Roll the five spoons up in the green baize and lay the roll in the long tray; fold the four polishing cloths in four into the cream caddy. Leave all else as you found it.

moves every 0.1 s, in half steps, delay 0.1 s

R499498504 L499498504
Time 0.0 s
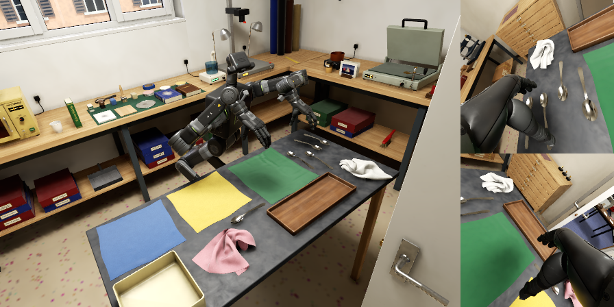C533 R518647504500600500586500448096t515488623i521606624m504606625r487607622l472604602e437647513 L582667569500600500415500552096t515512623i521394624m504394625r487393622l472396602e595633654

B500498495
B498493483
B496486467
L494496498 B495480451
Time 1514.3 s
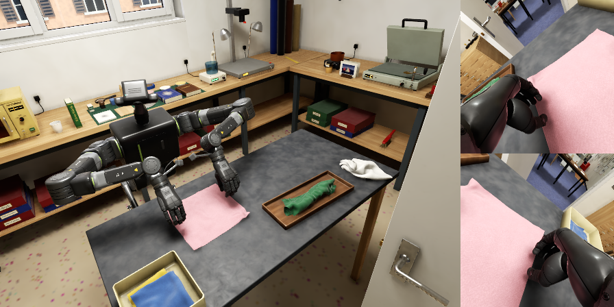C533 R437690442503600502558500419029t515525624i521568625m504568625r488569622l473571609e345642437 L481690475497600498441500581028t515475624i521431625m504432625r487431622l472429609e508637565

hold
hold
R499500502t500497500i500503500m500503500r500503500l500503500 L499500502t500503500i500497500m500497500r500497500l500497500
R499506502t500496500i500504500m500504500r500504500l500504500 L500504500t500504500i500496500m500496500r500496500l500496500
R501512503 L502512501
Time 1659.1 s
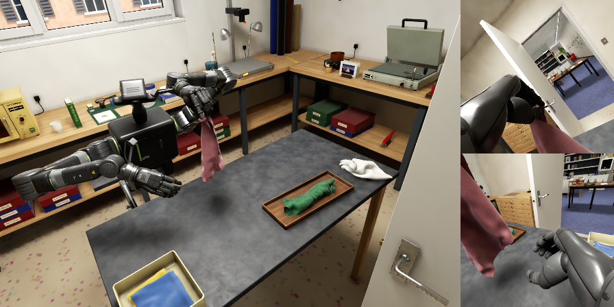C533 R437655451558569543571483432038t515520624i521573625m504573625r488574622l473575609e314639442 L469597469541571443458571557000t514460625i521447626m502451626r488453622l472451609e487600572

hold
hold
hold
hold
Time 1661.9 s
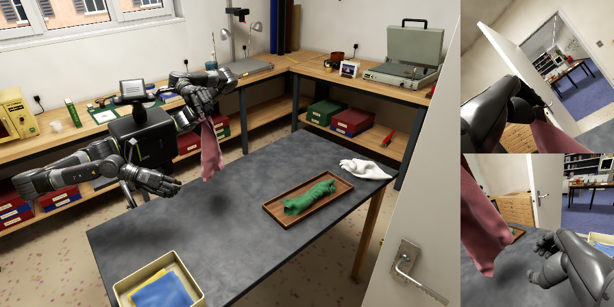C533 R437655451558569543571483432038t515520624i521573625m504573625r488574622l473575609e314639442 L469597469538571441462571560000t514460625i521447626m502451626r488453622l472451609e488601573

L506498507502528501500
L504498506502530501500
L504498506501530503500
L505498504501530503500
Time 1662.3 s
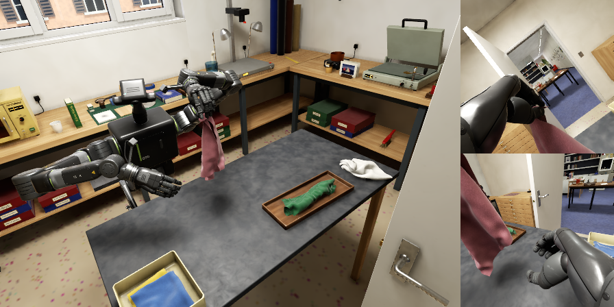C533 R437655451558569543571483432038t515520624i521573625m504573625r488574622l473575609e314639442 L470597469524572435475569568000t514460625i521447626m502451626r488453622l472451609e494608578

L505498504502530501500
L505498504500530500500
L504498506500530500500
L504496506502530501500
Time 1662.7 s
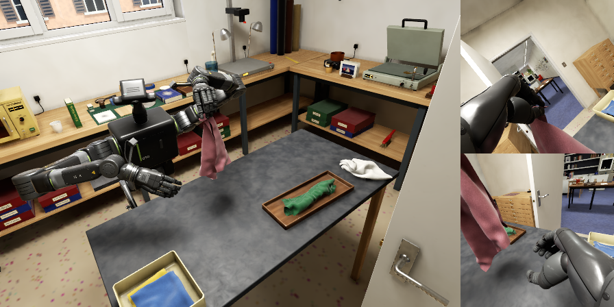C533 R437655451558569543571483432038t515520624i521573625m504573625r488574622l473575609e314639442 L471597469511573432489569572000t514460625i521447626m502451626r488453622l472451609e499614581

L505496504502530501500e512522507
L503496503502530501500
L503498503502530501500
L503498503502530501500
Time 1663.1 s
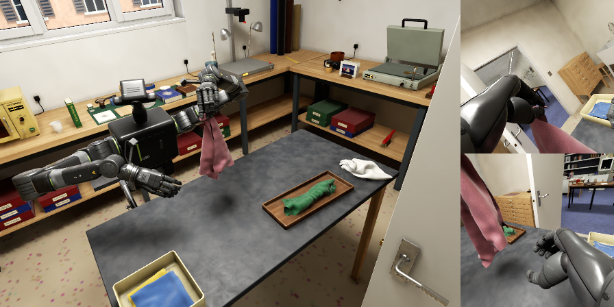C533 R438655451558569543571483432038t515520624i521573625m504573625r488574622l473575609e314639442 L471597470496574433504567574000t514460625i521447626m502451626r488453622l472451609e501618581

L506498502500530500500
L504496501500530500500
L503496503503530499500
L503498503503530499500
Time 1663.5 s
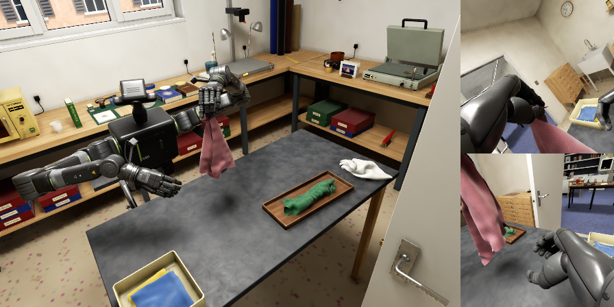C533 R438655451558570543571483432038t515520624i521573625m504573625r488574622l473575609e314639442 L472597470485574435517567572000t514460625i521447626m502451625r488453622l472451609e503623579

L503498503503530499500
L504498501503530499500
L502498501503530499500
L502498501503526499500e497508467
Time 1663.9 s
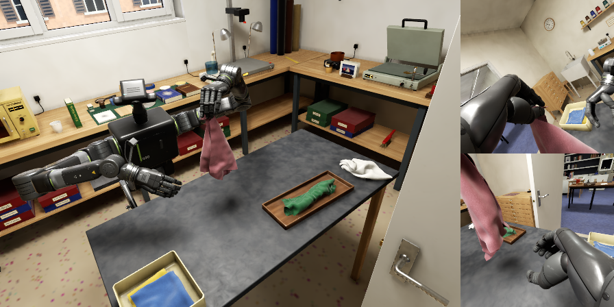C533 R438655451558570543571483432038t515520624i521573625m504573625r488574622l473575609e314639442 L472597470472576441532565569000t514460625i521447626m502451625r488453622l472451609e504627573

L502498501503522499500
L501498503501516498500
L499500502500512500500
L499498504500506500500
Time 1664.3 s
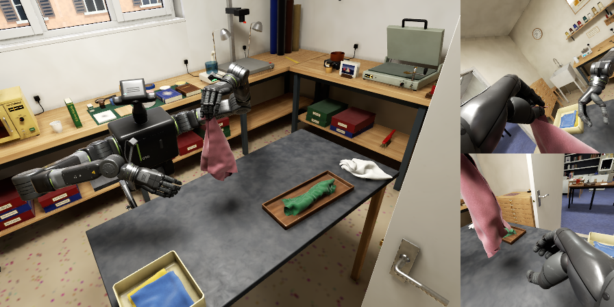C533 R438655451558569543571483432038t515520624i521573625m504573625r488574622l473575609e314639442 L472597470465576446542565564000t514460625i521447626m502451625r488453622l472451609e504629566

L499498502
hold
hold
hold
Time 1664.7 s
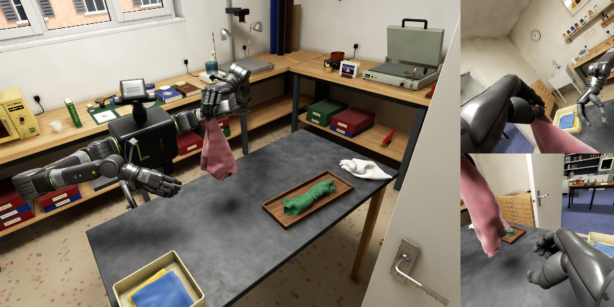C533 R438655451558569543571483432038t515520624i521573625m504573625r488574622l473575609e314639442 L472597470464576447543564563000t514460625i521447626m502451625r488453622l472451609e504629566

hold
hold
hold
hold
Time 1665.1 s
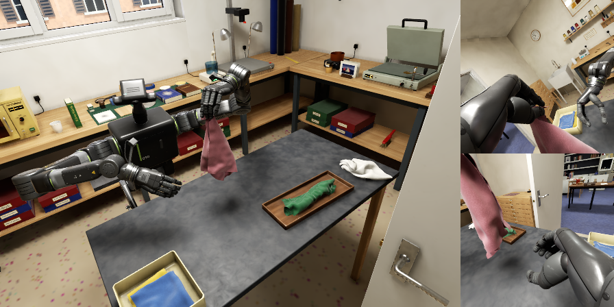C533 R438655451558569543571483432038t515520624i521573625m504573625r488574622l473575609e314639442 L472597470464576447543564564000t514460625i521447626m502451625r488453622l472451609e504629566

hold
hold
hold
hold
hold
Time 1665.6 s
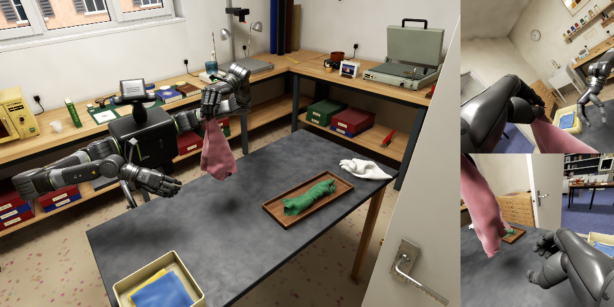C533 R438655451558569543571483432038t515520624i521573625m504573625r488574622l473575609e314639442 L472597470464576447543564564000t514460625i521447626m502451625r488453622l472451609e504629566

hold
R503498499503500499500t500503500r500498500l500498500
R508496495505498498500t501512498i500495499m500497499
R515496489510496497500t500504500i500499500m500499500
R522496482512496496500t501512497i500494499m500497499
R528496476517496494500t500495501i500501501m500500501
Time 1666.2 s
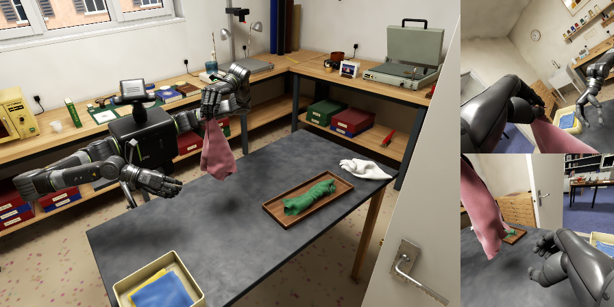C533 R439654449558567546572484432029t515528623i521571625m504572625r488572622l473574609e315640441 L472597470464576446543564564000t514460625i521447626m502451625r488453622l472451609e504629566

R534494472520496493500
R536494473522494493500
R537494475522494493500
R537494480520494493500
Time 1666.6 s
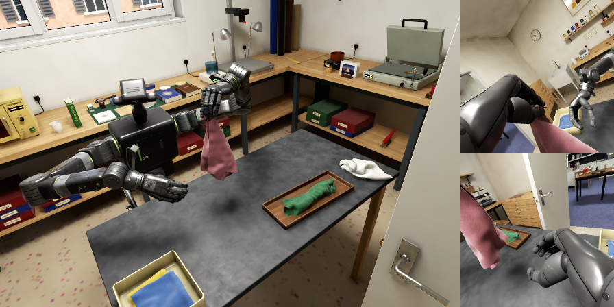C533 R446653444559558556573490433033t515524624i521571626m504572625r488572622l473574609e322644439 L472597470464577447543564564000t514460625i521447626m502451625r488453622l472451609e504629566

R540494485520496493500t500499500
R542494490520496493500
R544494495517494494500
R541494498515494495500
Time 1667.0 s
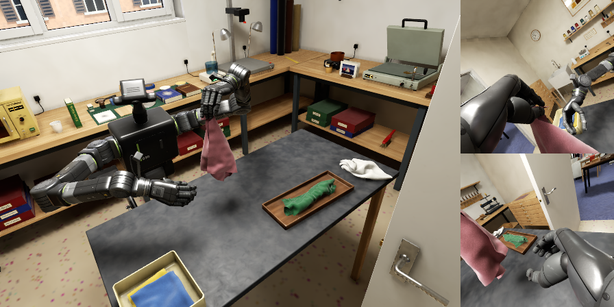C533 R455652441559546567576497435034t515523624i521571626m504572626r488572622l473574609e333650437 L472597470464577447543564564000t514461625i521447626m502451625r488453622l472451609e504629566

R535494498515496495500e539512498
R524494498510498495500
R515496499507500498500
R506496500503500499500
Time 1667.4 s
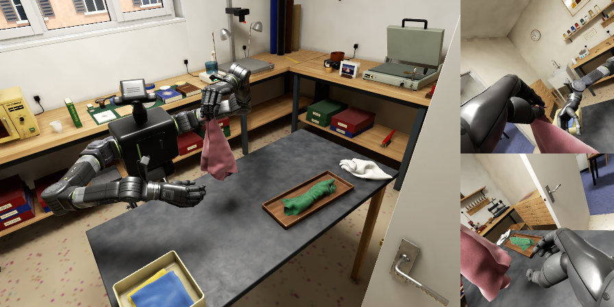C533 R461651441558539572578500437034t515522624i521571626m504572626r488572622l473574609e338652436 L472597470464576447543564564000t514461625i521447626m502451625r488453622l472451609e504629566

hold
hold
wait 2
R497498501
R496498500
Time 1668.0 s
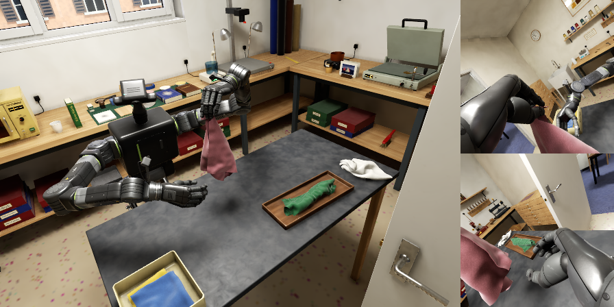C533 R462651440558537572578500437034t515522624i521571626m504572626r488572622l473574609e339652436 L472597470464576446543564564000t514461625i521447626m502451625r488453622l472451609e504629566

hold
hold
hold
R499498504501504498500t500502500i500497500m500497500r500497500l500497500
R497498507499508497500t500505499i500497499m500498499
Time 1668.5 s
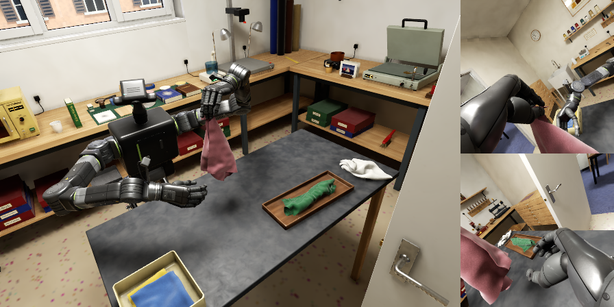C533 R462651440558537572578500437034t515523624i521571626m504572626r488572622l473574609e339652436 L472597470464576447543564564000t514461625i521447626m502452625r488453622l472451609e504629566

R494496511498514495500t501516497i500491498m500495499
R493492512498520493500t500503500i500498500m500499500
R494492515497524490500t501511497i500494499m500496499
R496492516497526490500t499492502i500503501m500501501
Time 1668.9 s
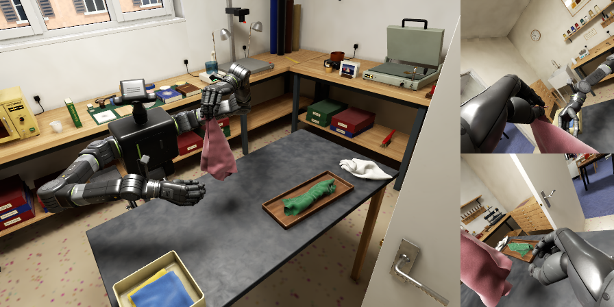C533 R462651442569535563569496428020t516532623i521565625m504568625r488569622l473571609e334646437 L472597470464576447543564564000t514461625i521447626m502452625r488453622l472451609e504629566

R493496519497520492500e484426515
R492498521498514493500e490482505
R495498513500512494500e494534493
R495496507500514494500t500499500i500501500
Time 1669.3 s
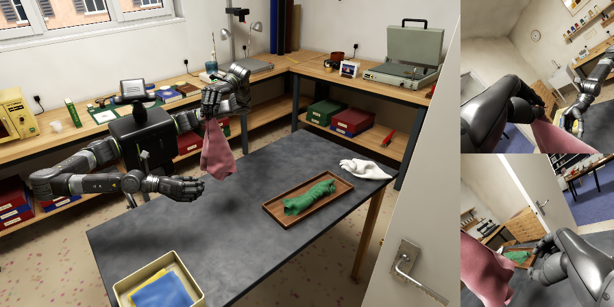C533 R461650445576533555561491421028t515526625i521568625m504569626r488569622l473571609e331638439 L472597470464576446543565563000t515461625i521447626m502452625r488453622l472451609e504629566

R496490505498516493500
R495492513497520492500 L497496503
R495492519495526492500
R496490526493530489500
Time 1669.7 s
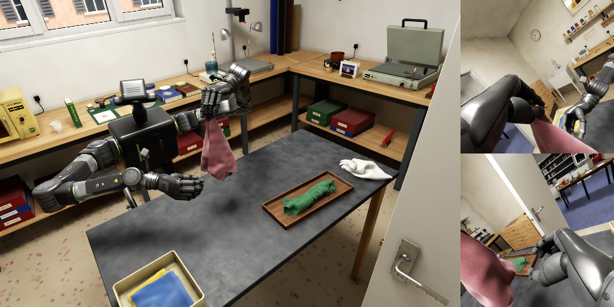C533 R461649446584530545550488415029t515525624i521568625m504569626r488569622l473571609e331649437 L472597470464576447543564564000t515461625i521447626m502452625r488453622l472451609e504629566

R497488531492530486500
R495488535492530486500
R495490535492530488500
R498490533493528489500
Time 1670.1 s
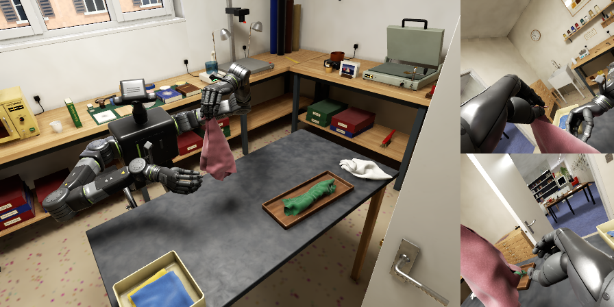C533 R460647451593525525531480407029t515525624i521568625m504569626r488569622l473571609e336660436 L472597470464576447543564564000t515461625i521447626m502452625r488453622l472451609e504629566

R499490530493524491500
R498492523494516493500
R498494516495512496500
R496498509
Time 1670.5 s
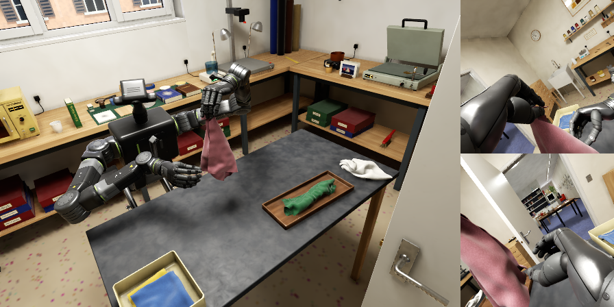C533 R460646455597520510515475404029t515525624i521568625m504569626r488569622l473571609e344664437 L472597470464576446543564564000t515461625i521447626m502452625r488453622l472451609e504629566

hold
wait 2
R500498500
R504500500498500499500
R509502499496500500500
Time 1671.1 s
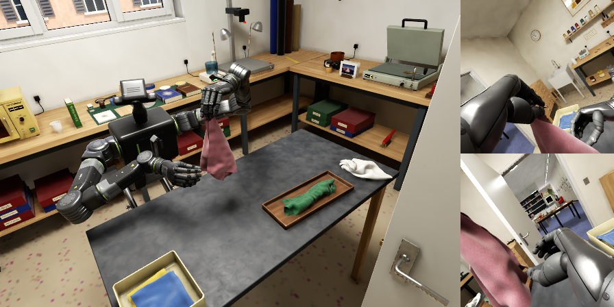C533 R460646456598520508514474404029t515525624i521568625m504569626r488569622l473571609e346665437 L472597470464576446543564564000t515461625i521447626m502452625r488453622l472451609e504629566

R511504498494500500500
R516502497492500499500
R518502498
R519502501494500498500
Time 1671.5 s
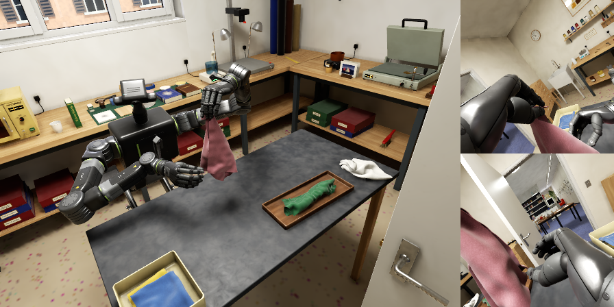C533 R464647455598520507513470406029t515525624i521568625m504569626r488569622l473571609e349666437 L472597470464576447543564564000t515461625i521447626m502452625r488453622l472451609e504629566

R520500503
R522500504496500499500
R520498503
R518498503496500499500e518496503
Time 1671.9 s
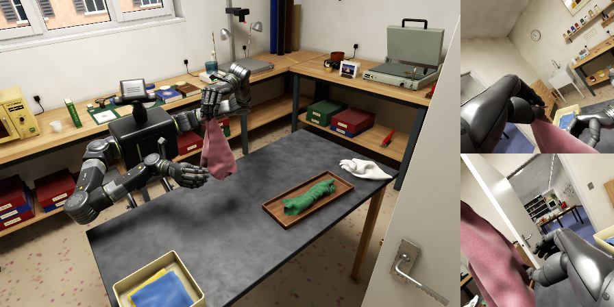C533 R468647455598520507513467406029t515525624i521568625m504569626r488569622l473571609e353667438 L472597470464576446543564564000t515461625i521447626m502452625r488453622l472451609e504629566

R516498504
R510498502
R506498502
hold
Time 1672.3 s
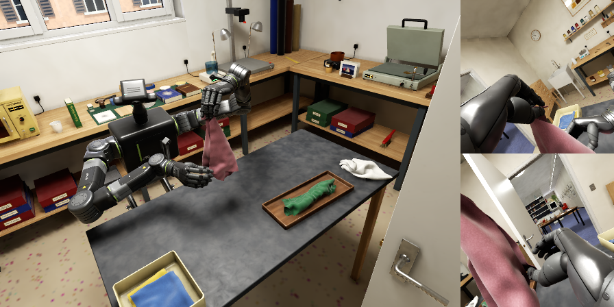C533 R471647456598519507513466407029t515525624i521568625m504569626r488569622l473571609e355666438 L472597470464576446543564564000t515461625i521447626m502452625r488453622l472451609e504629566

hold
hold
hold
hold
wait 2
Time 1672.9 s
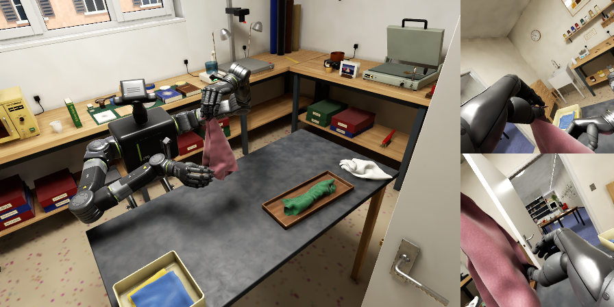C533 R472647456598519507513466407029t515525624i521568625m504569626r488569622l473571609e355666438 L472597470464576446543564564000t515461625i521447626m502452625r488453622l472451609e504629566

hold
hold
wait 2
R497496501t500502500i500499500m500497500r500498500l500498500
R499496502t500506500i500495500m500494500r500495500l500495500
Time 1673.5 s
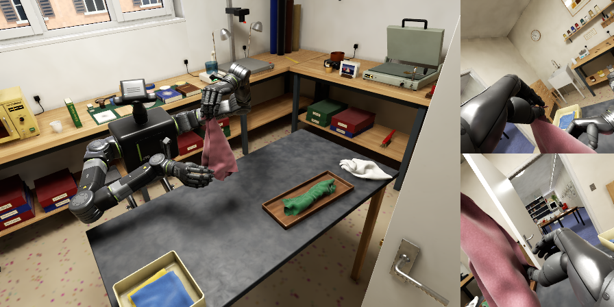C533 R471647456598519507513466407029t515525624i521568625m504569626r488569622l473571609e355666438 L472597470464576446543564564000t515461625i521447626m502452625r488453622l472451609e504629566

R501496503r500495500
R502496505t500505500i500495500m500494499r500495500l500495500
R502496505t500504500i500495500m500494500r500495500l500495500
R502494505t500504500i500495500m500494500r500495500
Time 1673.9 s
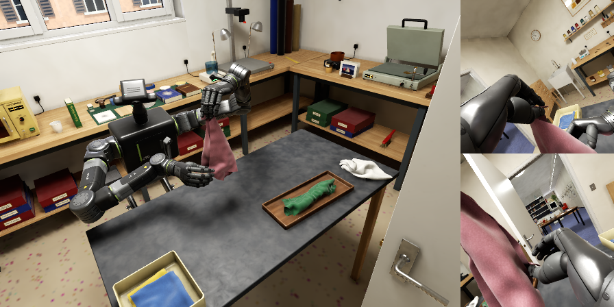C533 R472647456598519507513466407016t515531624i521563625m504562625r488563622l473565609e356666438 L472597470464576446543564564000t515461625i521447626m502452625r488453622l472451609e504629566

R502496505t500505500i500495500m500495500r500494500l500496500
Rt500505500i500495500m500494500r500494500l500496500
R499498502t500505500i500495500m500494500r500494500l500496500
Rt500505500i500495500m500495500r500494500l500496500
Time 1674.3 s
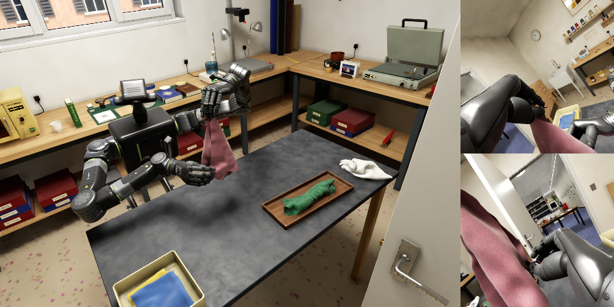C533 R473647457598519507513466407005t515536625i521557626m504555626r488556622l473560609e357666439 L472597470464576446543564564000t515461625i521447626m502452625r488453622l472451609e504629566

Rt500505500i500494500m500494500r500494500l500496500
Rt500505500i500494500m500494500r500494500l500496500
Rt500507499i500493498m500495499l500495500
Rt500508499l500495500
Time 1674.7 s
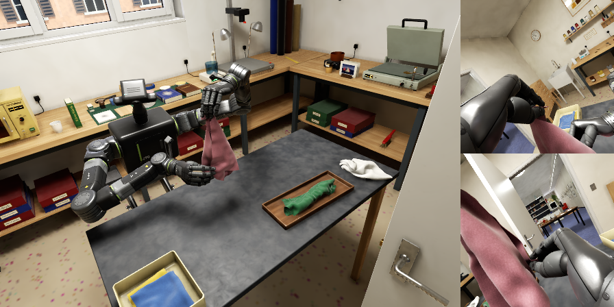C533 R473647457598519507513466407000t515538626i522552626m504550627r487549622l473555609e357666439 L472597470464576446543564564000t515461625i521447626m502452625r488453622l472451609e504629566

Rt501511496i499494498m500495497l500495500
Rt503526490i498488495m501492496
Rt505538482i497482492m501489494
Rt506540479i497480490m501488493l500499500
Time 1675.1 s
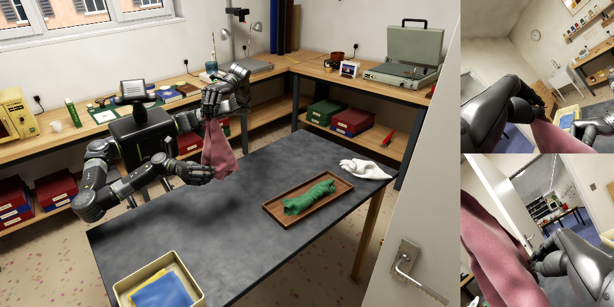C533 R473647457598519507513466407000t514539626i521549625m504549626r488547622l473550609e357666439 L472597470464576446543564564000t515461625i521447626m502452625r488453622l472451609e504629566

hold
hold
hold
hold
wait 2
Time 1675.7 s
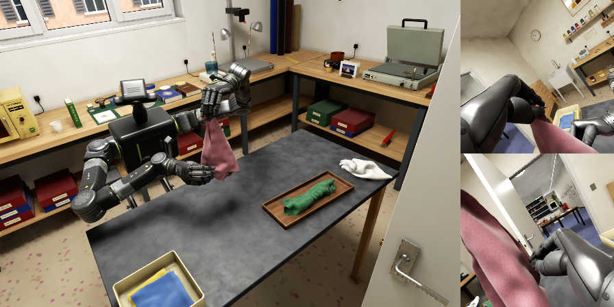C533 R473647457598519507513466407000t515542625i522548625m507549626r488547622l473549609e357666439 L472597470464576446543564564000t515461625i521447626m502452625r488453622l472451609e504629566

Rt505537480
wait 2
R493496502499500504500 L499496504501500498500
R489492502500500506500 L499496508503500499500
R482488502500500511500 L498494516505500498500
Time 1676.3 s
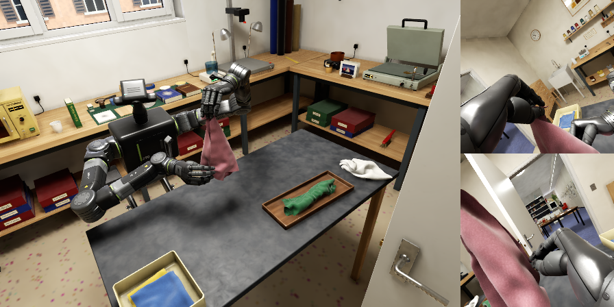C533 R472647457597521507514466407000t515542625i522548625m507549626r488547622l473549609e357665438 L473597471464577447543564564000t515461625i521447626m502452625r488453622l472451609e504628566

R474484501501500515500 L500492522506500496500
R467480503499498521500 L503492527508500495500
R463478503497498525500e471442493 L504494529510500495500
R462478505496498526500e472438496 L503496531511502493500
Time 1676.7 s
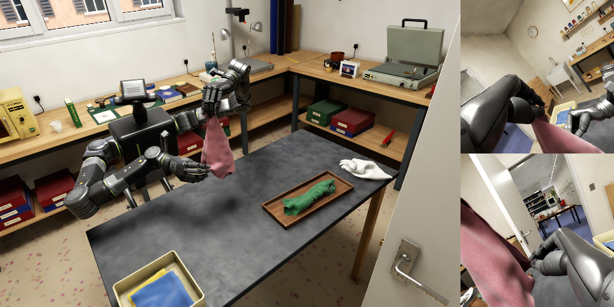C533 R468644457595532507518468407000t515542625i522548625m507550626r488547622l473549609e354660438 L473596475466580451544560567000t515461625i521447626m502452625r488453622l472451609e503627567

R462478505498498527500 L501496530511502493500
R462478505498498527500 L500500528511502493500
R463478503496498526500 L501504526511500493500e497490518
R464478504495498526500 L501506526509500493500
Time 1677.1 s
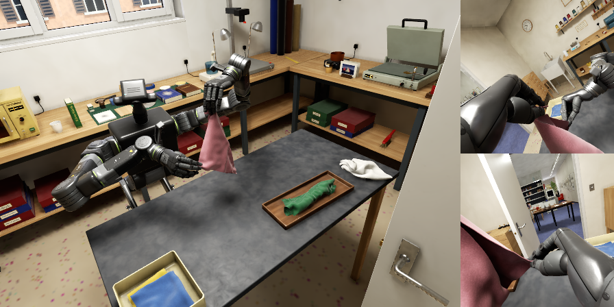C533 R460641458587548508524470408000t515542625i522549625m507550626r488547622l473549609e348649437 L474597481469585457547553570000t515461625i521447626m502452625r488453622l472451609e503625569

R464476506495498526500 L499506525508500495500
R463478507496496528500 L500510523510500495500
R462478505496496528500 L499512521511500493500
R463478503495496526500 L497516520511502493500
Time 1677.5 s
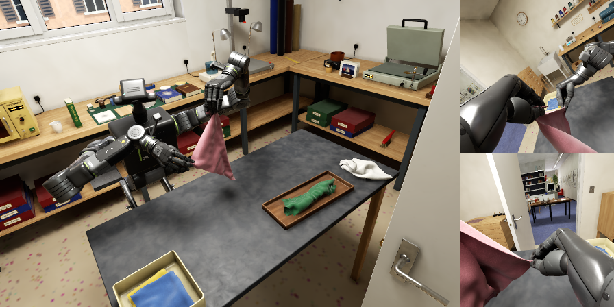C533 R453638459577563508531473409000t515543625i522549625m507550627r488547622l473549609e344640438 L475599485472588462549547574000t515461625i521447626m502452625r488453622l472451609e503623572

R463478503493498525500 L493518519511502493500
R464478504492498527500 L494520517511502493500
R464478506492496527500 L494520517511500493500
R464478506492496527500e491460514 L492522514510500495500
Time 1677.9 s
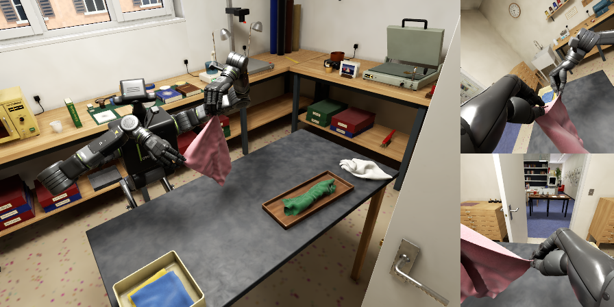C533 R446635459565576506537475411000t515543625i522549625m507550627r488547622l473549609e341633440 L475603489476592469552539576000t515461625i521447626m502452625r488453622l472451609e503623574

R464478506493496525500 L489524513510500495500
R464480506493496525500 L488526510511500493500
R464480504490496526500 L486526508511500493500
R464480504490496526500 L485528507511500493500
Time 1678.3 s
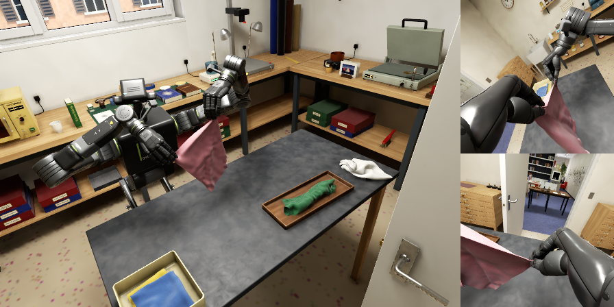C533 R438631460551586503544477413000t515543625i522549625m507550627r488547622l473549609e340626442 L473609491480595476553531579000t515461625i521447626m502452625r488453622l472451609e504624575

R466480504490496526500 L483528506508500495500
R464482506490496526500 L482530504508500495500
R464480506488496525500 L480530503511500493500e499498504
R464480506489494524500 L477532500511500493500
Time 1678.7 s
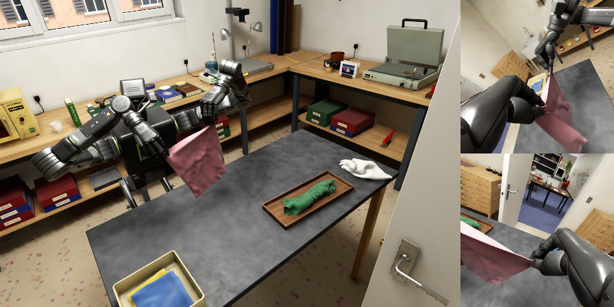C533 R431628461534594498550480416000t515543625i522549625m507550627r488547622l473549609e340620445 L470615492483597482554524581000t515461625i521447626m502451625r488453622l472451609e504625576

R464480506489494524500 L475530499511500493500
R466482504488496521500 L477528498510500495500
R471484504489496519500e496474516 L479524499508500495500
R480490503492498514500e494476515 L485518499506500496500
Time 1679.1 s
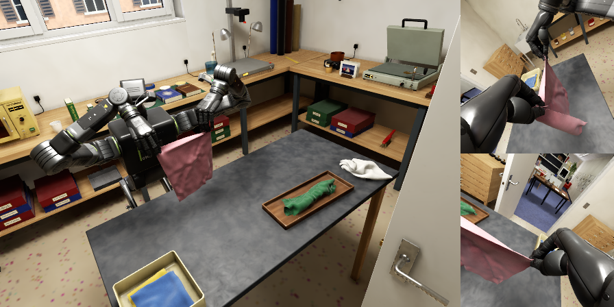C533 R425625461520598492556482419000t515543625i522550626m507551627r488547622l473549609e339615447 L466621492486598489555517582000t515460625i521447626m502451626r488453622l472451609e504624575

R484492503496498509500e491482512 L489512500
Re493490506
R494498500499500502500
hold
